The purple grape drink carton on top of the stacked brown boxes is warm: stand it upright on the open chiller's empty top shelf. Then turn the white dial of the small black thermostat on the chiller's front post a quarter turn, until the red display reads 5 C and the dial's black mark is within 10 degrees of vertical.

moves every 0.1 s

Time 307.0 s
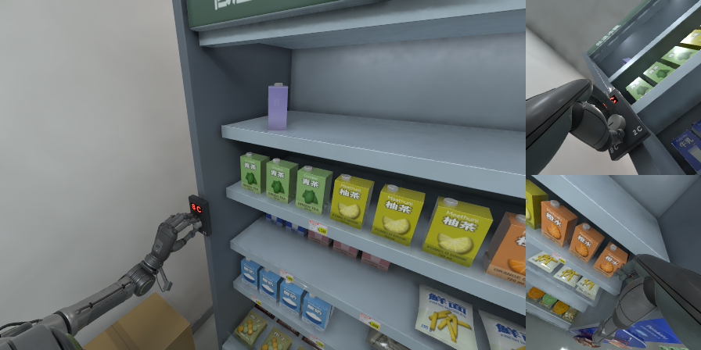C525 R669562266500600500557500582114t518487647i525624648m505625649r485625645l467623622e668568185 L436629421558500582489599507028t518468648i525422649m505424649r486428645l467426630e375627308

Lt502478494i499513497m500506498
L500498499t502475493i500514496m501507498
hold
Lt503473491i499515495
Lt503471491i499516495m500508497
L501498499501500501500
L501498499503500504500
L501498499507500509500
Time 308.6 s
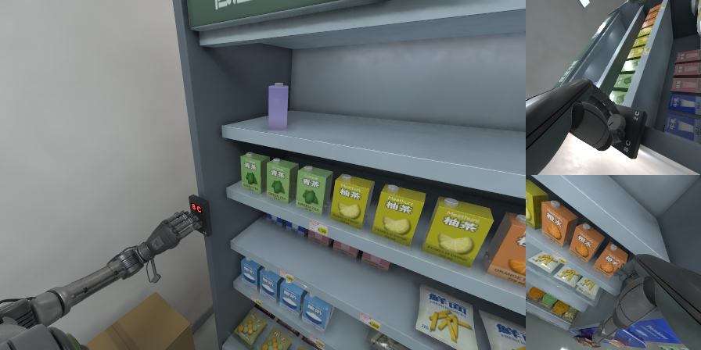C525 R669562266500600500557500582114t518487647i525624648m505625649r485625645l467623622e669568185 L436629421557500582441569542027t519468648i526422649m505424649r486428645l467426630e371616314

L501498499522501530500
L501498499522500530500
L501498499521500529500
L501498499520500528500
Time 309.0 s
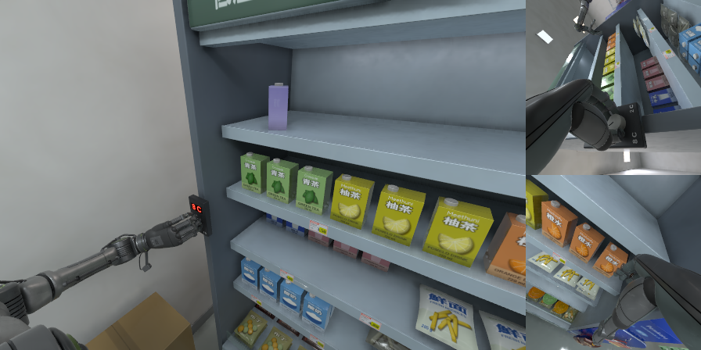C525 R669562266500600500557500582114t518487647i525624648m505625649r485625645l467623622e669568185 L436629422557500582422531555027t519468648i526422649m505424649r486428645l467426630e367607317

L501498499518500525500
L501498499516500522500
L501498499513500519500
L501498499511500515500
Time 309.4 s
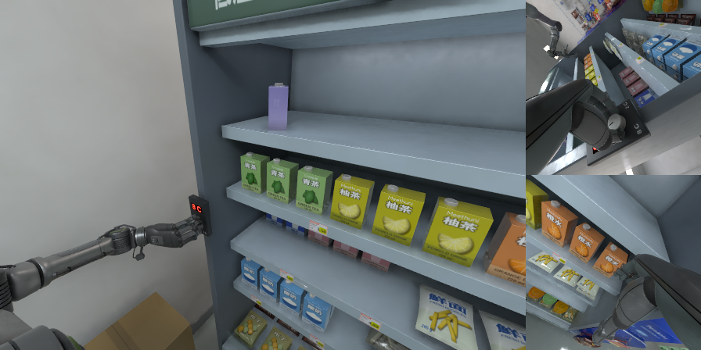C525 R669562266500600500557500582114t518487647i525624648m505625649r485625645l467623622e669568185 L436629422557500582418497557027t519468648i526422649m505424649r486428645l467426630e363598317

L501498499507500510500
hold
hold
hold
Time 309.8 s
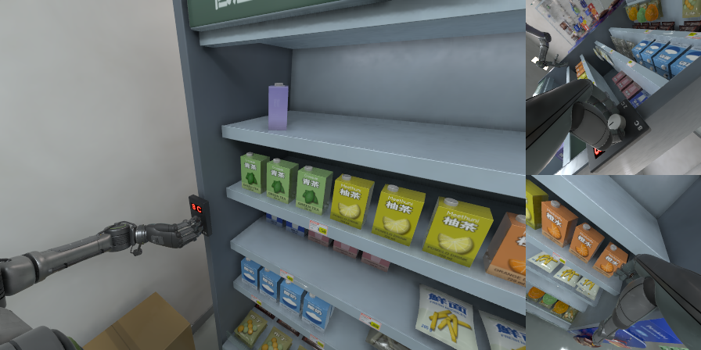C525 R669562266500600500557500582114t518487647i525624648m505625649r485625645l467623622e669568185 L436629422558500582419486557027t519467648i526422649m505424649r486428645l467426630e362594317

L500498498
hold
Lt501472490i498517494
hold
Lt500476493i499515496m501506498
L501498498t500490498i500507499m500503499
Lt500501500i501500500m500501500
Lm500499500r500499500l500499500
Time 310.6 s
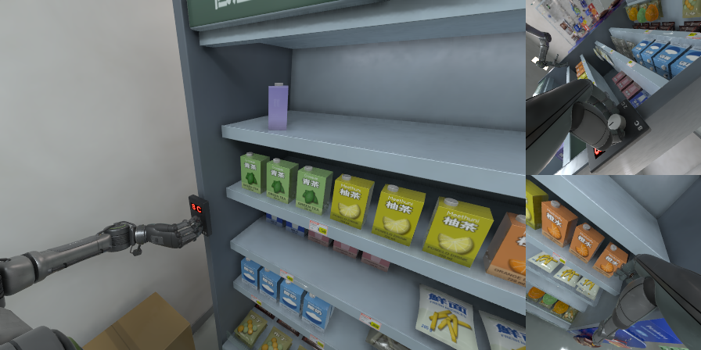C525 R669562266500600500557500582114t518487647i525624648m505625649r485625645l467623622e669568185 L436629421558500582419487557029t519469648i526421650m504424649r486428645l467426630e362594317

Lt500501500i500499500r500498500l500498500
Lm500498500
L500499499t500501500i500497500m500497500r500497500l500497500
Lt500505500i500493500m500493500r500493500l500493500
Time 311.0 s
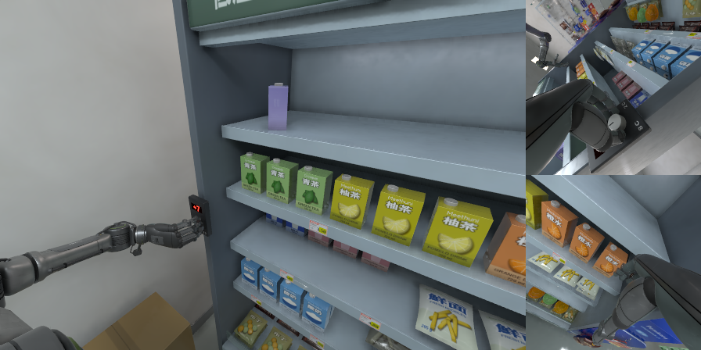C525 R669562266500600500557500582114t518487647i525624648m505625649r485625645l467623622e668568185 L436629421558500582419487557033t519471648i526419650m505421649r486425645l467423630e362594317

Lt499508500i499489500m500491500r500487500l501488500
Lt498512499i499487499m500490500r500486500l500486500
Li498489499r500489500l500489500
Lt499503500i499495499
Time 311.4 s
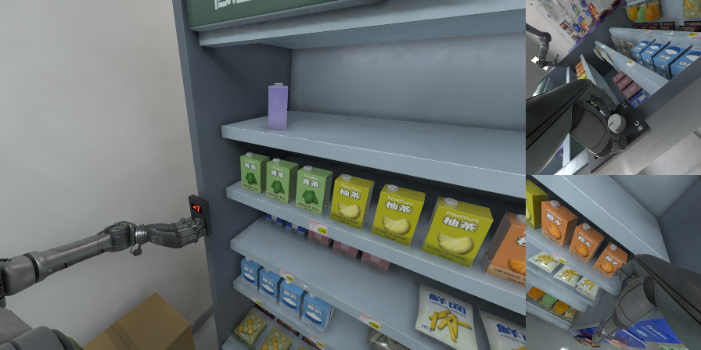C525 R669562266500600500557500582114t518487647i525624648m505625649r485625645l467623622e668568185 L436629421558500582419487557057t518482647i524405649m505411649r486410645l467407630e362594317

Lt500499500i500502500m500498500
L497498494t500501501i501501501m500494500r500495500l500495500
L493498489t500505500i501496501m500490500r500492500l500492500
L486499477t500509500i500492500m500489500r500490500l501491500
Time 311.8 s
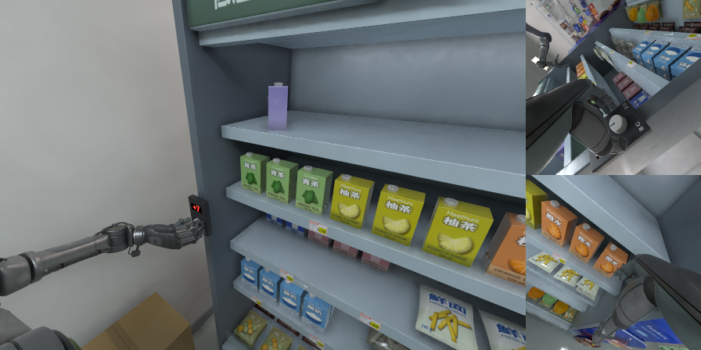C525 R669562266500600500557500582114t518487647i525624648m505625649r485625645l467623622e668568185 L434629419557500582419487557064t518484648i525403649m504403649r486403645l467400630e360593316

L481501465r500492500l501496500
L480505453m500497500l501498500
L484510446l500498500
L492513449
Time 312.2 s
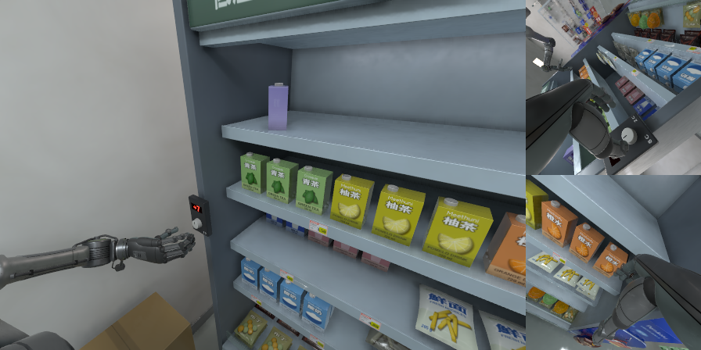C525 R669562266500600500557500582114t518487647i525624648m505625649r485625645l467623622e669568185 L428632404557500582419486557075t518490648i525398649m504398649r485397645l468395630e354583308

L499514457
L503512469
L503509478
L502504487
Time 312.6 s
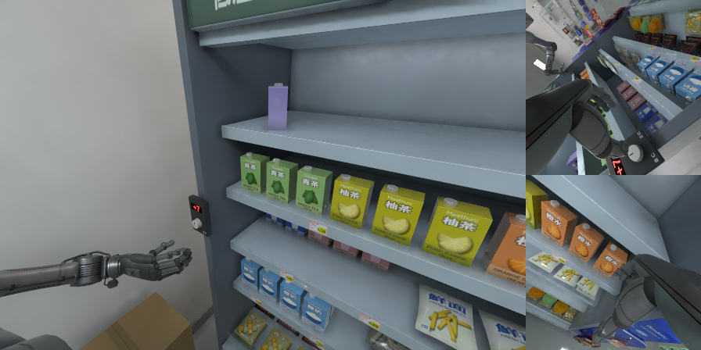C525 R669562266500600500557500582114t518487647i525624648m505625649r485625645l467623622e668568186 L429636394557500582419487557075t518490648i525398649m504398649r485397645l468395630e351581302

hold
hold
hold
hold
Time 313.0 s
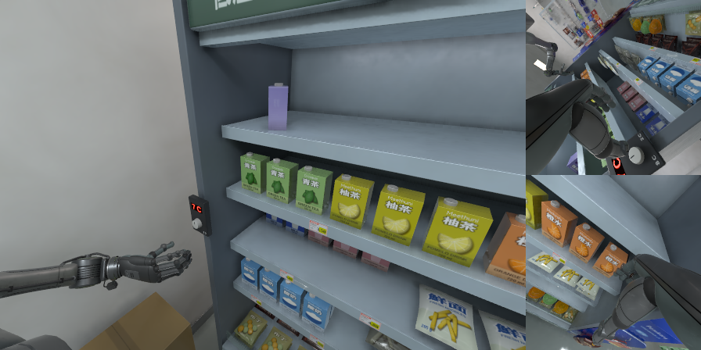C525 R669562266500600500557500582114t518487647i525624648m505625649r485625645l467623622e668568186 L429636393557500582419487557075t518490648i525398649m504398649r485397645l468395630e350581301

hold
hold
hold
hold
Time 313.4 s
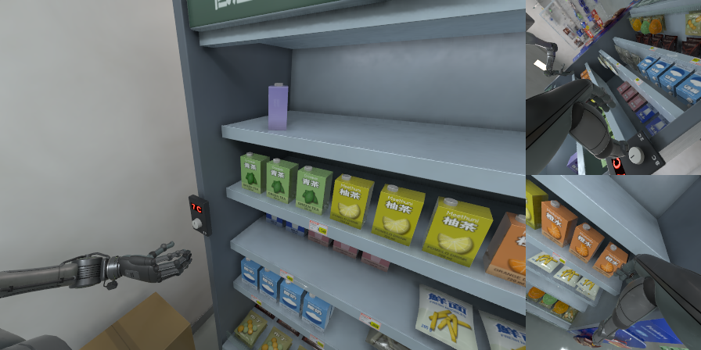C525 R669562266500600500557500582114t518487647i525624648m505625649r485625645l467623622e668568186 L429636393557500582419487557075t518490648i525398649m504398649r485397645l468395630e350581301

hold
hold
hold
hold
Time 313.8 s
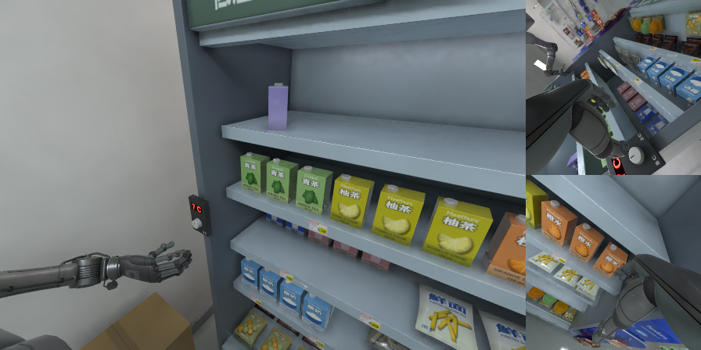C525 R669562266500600500557500582114t518487647i525624648m505625649r485625645l467623622e668568186 L429636393557500582419487557075t518490648i525398649m504398649r485397645l468395630e350581301

hold
hold
hold
hold
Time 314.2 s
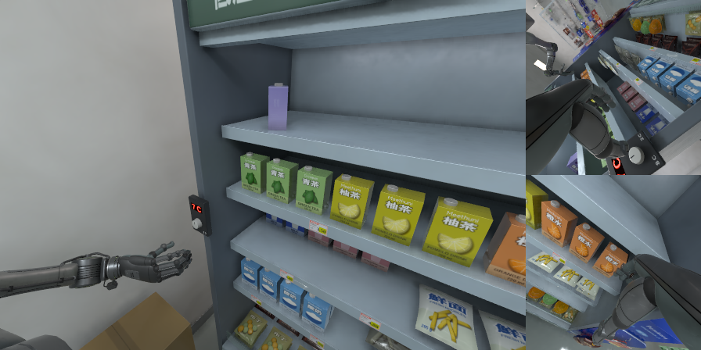C525 R669562266500600500557500582114t518487647i525624648m505625649r485625645l467623622e668568186 L429636393557500582419487557075t518490648i525398649m504398649r485397645l468395630e350581301

hold
hold
hold
hold
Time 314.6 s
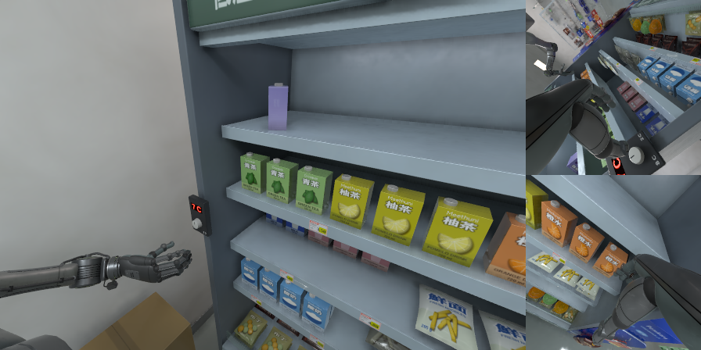C525 R669562266500600500557500582114t518487647i525624648m505625649r485625645l467623622e668568186 L429636393557500582419487557075t518490648i525398649m504398649r485397645l468395630e350581301

hold
hold
hold
hold
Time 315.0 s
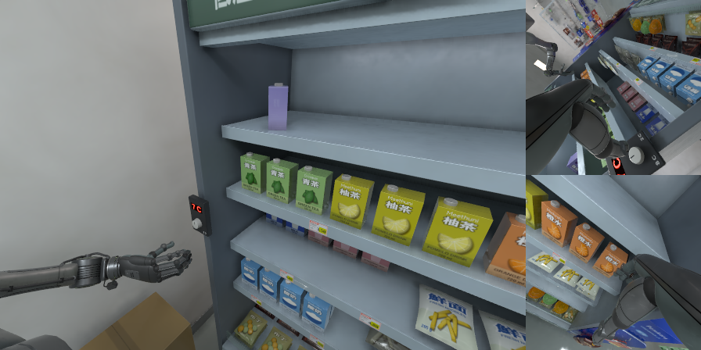C525 R669562266500600500557500582114t518487647i525624648m505625649r485625645l467623622e668568186 L429636393557500582419487557075t518490648i525398649m504398649r485397645l468395630e350581301

hold
hold
hold
hold
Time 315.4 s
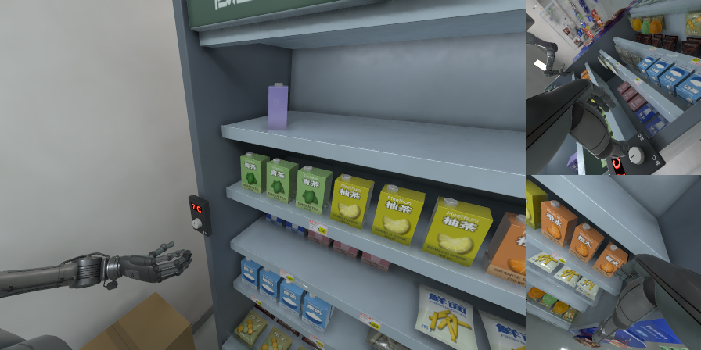C525 R669562266500600500557500582114t518487647i525624648m505625649r485625645l467623622e668568186 L429636393557500582419487557075t518490648i525398649m504398649r485397645l468395630e350581301

hold
hold
hold
hold
